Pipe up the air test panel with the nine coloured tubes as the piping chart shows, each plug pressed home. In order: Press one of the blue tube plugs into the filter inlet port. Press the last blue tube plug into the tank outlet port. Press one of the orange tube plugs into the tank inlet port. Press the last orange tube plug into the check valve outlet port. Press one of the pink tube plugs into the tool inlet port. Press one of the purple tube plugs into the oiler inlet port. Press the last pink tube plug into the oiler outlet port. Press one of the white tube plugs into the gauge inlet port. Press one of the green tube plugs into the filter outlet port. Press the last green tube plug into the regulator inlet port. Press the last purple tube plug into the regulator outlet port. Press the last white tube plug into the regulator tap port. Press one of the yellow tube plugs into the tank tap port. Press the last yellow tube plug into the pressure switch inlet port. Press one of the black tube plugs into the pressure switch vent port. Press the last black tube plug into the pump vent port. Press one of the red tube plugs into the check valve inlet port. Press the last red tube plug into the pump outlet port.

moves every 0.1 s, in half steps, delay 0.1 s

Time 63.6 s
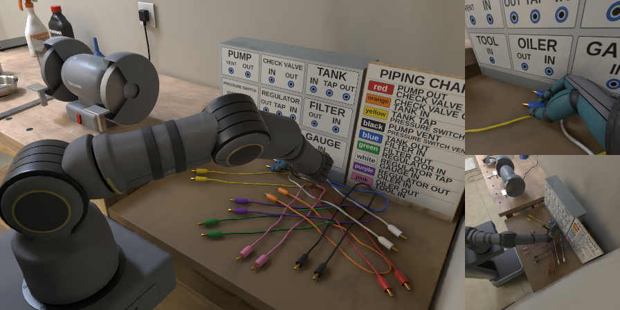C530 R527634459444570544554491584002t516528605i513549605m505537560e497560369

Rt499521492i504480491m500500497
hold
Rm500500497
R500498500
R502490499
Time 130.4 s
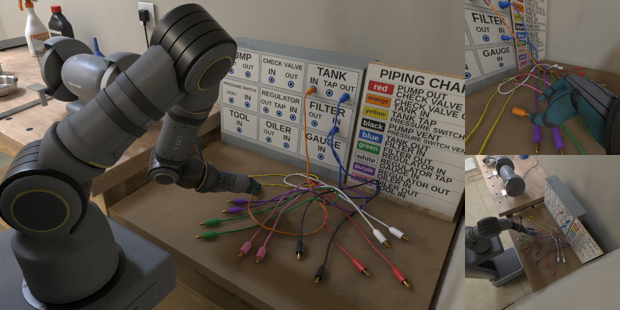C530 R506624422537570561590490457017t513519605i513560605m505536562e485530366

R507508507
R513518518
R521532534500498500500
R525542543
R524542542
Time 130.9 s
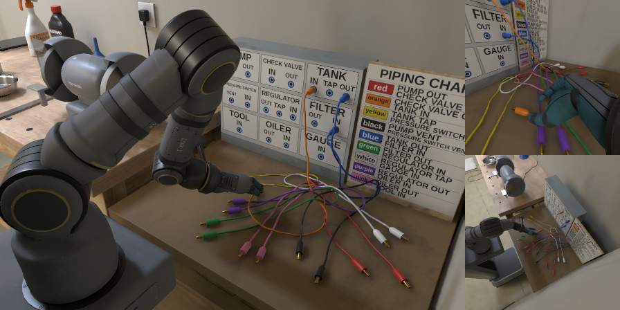C530 R508628426537570561590490457017t513519605i513560605m505536562e487535370

R519538533500498500500
R513528520
R505520511
R503510505
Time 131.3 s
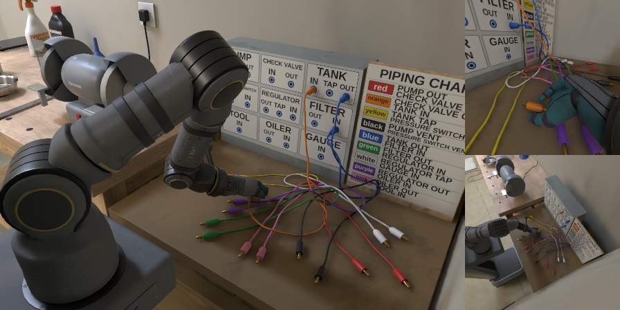C530 R511633431536570561590490458016t514520604i513560605m505536562e489540373

Rt497499500
hold
Rt495497501
Rt494497501
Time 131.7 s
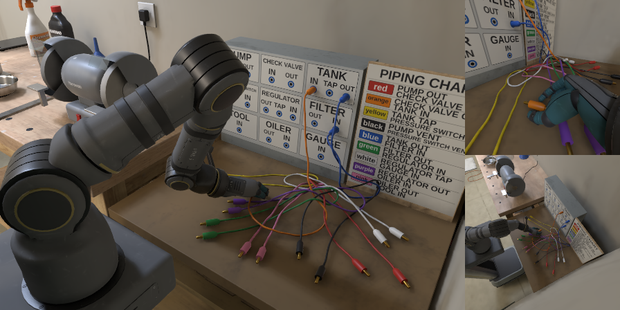C530 R511634431536570562590490458015t516521604i513560605m505536562e489541373

Rt495500501i500497500
Rt496504500i500494500
hold
Rt497505500i500494500
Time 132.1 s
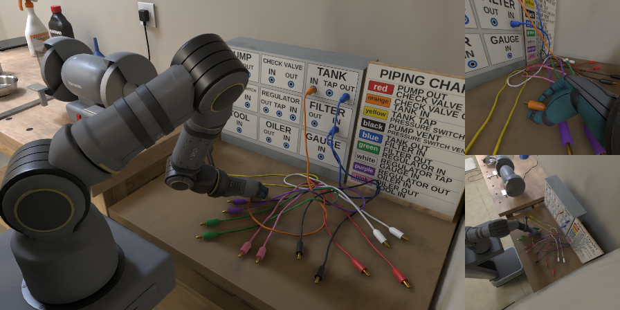C530 R511634432536570562590491458012t516522605i513557606m505536562e489541373

R503506501i500494500
Rt496504500i500494500
Rt496505500i501494500
Rt496506500i501493500
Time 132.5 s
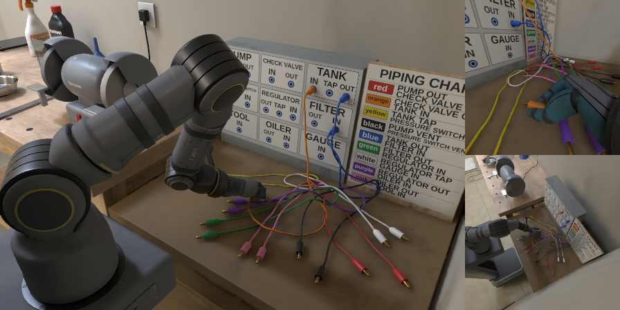C530 R511634432536570562590490458006t517526605i513551606m505537562e489541373

Rt496503499i501495499
Rt496509497i501490496m500500499
Rt497516494i503483493m501500497
Rt498522491i504479490
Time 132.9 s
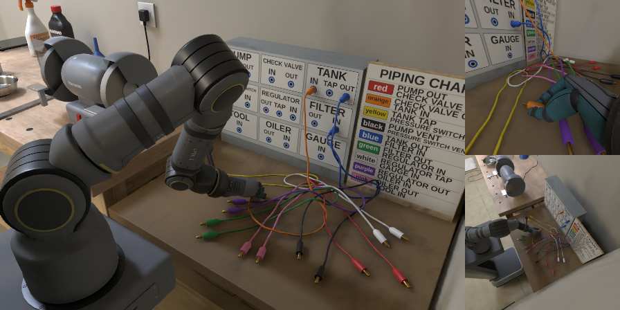C530 R511634432536570562590490458004t517527605i513548606m505537562e489541373

Rt498523491i504479490m500500497
Rm500500497
hold
Rm500500497
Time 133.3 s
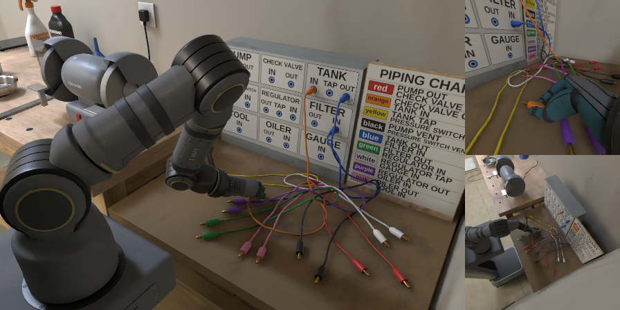C530 R511634432536570562590490458002t517528605i513547605m505537558e489541374

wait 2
Rm500500498
R501498497
R500488496e500492488
R497468492m500501498
